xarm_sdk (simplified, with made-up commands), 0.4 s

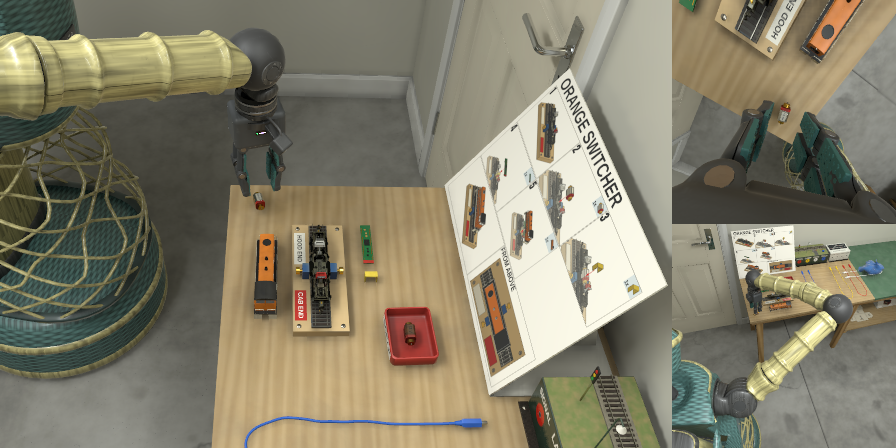R 648 -264 890, 0 0 -100, -88 -48 -1, 38. Camera 871 -1079 1715, -7 67 -74, 98 18 7
arm.set_servo_cartesian([647.5, -264.1, 889.7, -179.7, 0.0, -61.2])
arm.set_gripper_position(288)

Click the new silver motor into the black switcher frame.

arm.set_servo_cartesian([647.8, -263.5, 879.3, -180.1, 0.3, -61.1])
